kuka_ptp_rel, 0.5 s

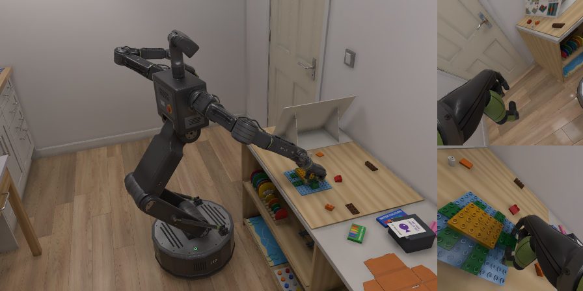R joints 41 95 -77 87 85 -18 13, 377 -611 37, 1 -3 -100, 97 -24 1, 16, tips 17 25 106, 17 67 107, 7 45 63, -10 43 56, -22 42 51. L joints 62 124 -67 129 116 -45 -23, 277 425 231, 1 0 -100, -92 39 -1, 18, tips 17 -24 106, 17 -70 108, 7 -44 74, -10 -40 66, -21 -39 59. Torso joints 390. Base. Camera -685 -1583 1118, 42 74 -52, 85 -52 -5

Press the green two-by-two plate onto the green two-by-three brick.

R: PTP_REL {A1 -0.07, A2 0.22, A3 -0.08, A4 0.15, A5 0.18, A6 0.17, A7 -0.12}
R: GRIP(0.7)
R: SET_thumb({thumb_x 0.6, thumb_y -2.8, thumb_z 1.9})
R: SET_index({index_x -0.2, index_y 3.7, index_z 2.3})
L: PTP_REL {A1 0.06, A2 0.08, A3 -0.06, A4 0.03, A5 0.05, A6 0.00, A7 -0.08}
L: GRIP(17.9)
